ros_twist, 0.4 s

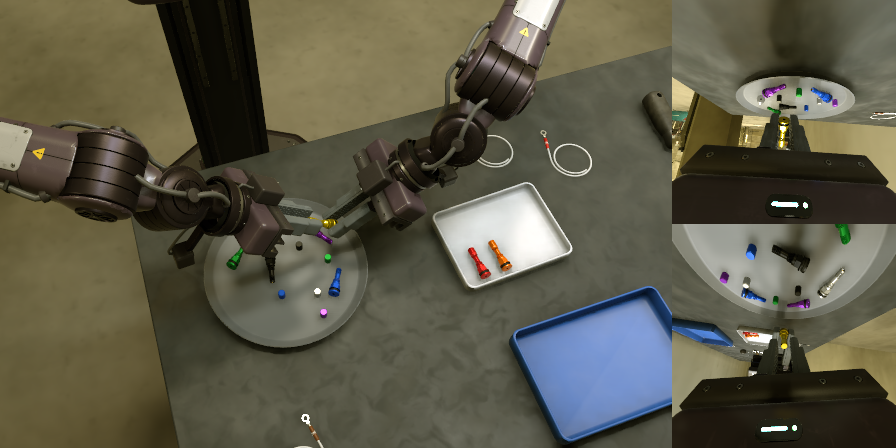R 443 32 100, -3 73 -68, -97 -19 -17, 17. L 442 74 68, 0 -77 -64, 100 0 0, 15. Base. Camera 837 -70 824, -45 17 -88, 32 95 1

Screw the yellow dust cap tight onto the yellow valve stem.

right_twist: {linear: {x: -0.001, y: -0.001, z: 0.001}, angular: {x: 0.05, y: -1.63, z: 1.52}}
right_gripper: {position: 0.017}
left_twist: {linear: {x: 0.000, y: 0.000, z: 0.000}, angular: {x: 0.00, y: 0.00, z: 0.00}}
left_gripper: {position: 0.000}
cmd_vel: {linear: {x: 0.000, y: 0.000}, angular: {z: 0.000}}
